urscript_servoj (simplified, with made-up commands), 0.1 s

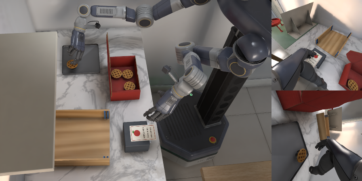R joints 19 57 -6 35 54 -76 -129, 706 -248 91, 61 5 -79, -7 100 0, 68, tips 14 5 124, 24 88 125, 7 88 125, -10 41 66, -21 39 59. L joints -57 56 75 130 -39 -101 6, 430 193 215, 20 -50 -84, -70 -68 23, 96, tips 15 12 123, 21 -106 124, 4 -106 125, -13 -107 122, -28 -104 102. Torso joints 557. Base. Camera 758 767 1321, -21 -50 -84, -95 30 6
right: servoj([0.3309, 0.9989, -0.1023, 0.6027, 0.9429, -1.3282, -2.2445])
right: rq_move(75)
right: set_thumb([0.014, 0.005, 0.124])
right: set_index([0.024, 0.088, 0.125])
right: set_middle([0.007, 0.088, 0.125])
right: set_ring([-0.010, 0.041, 0.066])
right: set_little([-0.021, 0.039, 0.059])
left: servoj([-0.9880, 0.9849, 1.3053, 2.2764, -0.6753, -1.7683, 0.1004])
left: rq_move(0)
left: set_thumb([0.015, 0.012, 0.123])
left: set_index([0.021, -0.106, 0.124])
left: set_middle([0.004, -0.106, 0.125])
left: set_ring([-0.013, -0.107, 0.122])
left: set_little([-0.028, -0.104, 0.102])
set_torso([0.557])
set_base([0.000, 0.000, 0.0000])

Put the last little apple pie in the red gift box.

right: servoj([0.3307, 0.9976, -0.1008, 0.5987, 0.9436, -1.3223, -2.2490])
right: set_thumb([0.015, 0.005, 0.124])
right: set_index([0.024, 0.089, 0.125])
right: set_ring([-0.010, 0.041, 0.065])
left: servoj([-0.9874, 0.9852, 1.3053, 2.2755, -0.6754, -1.7683, 0.1005])
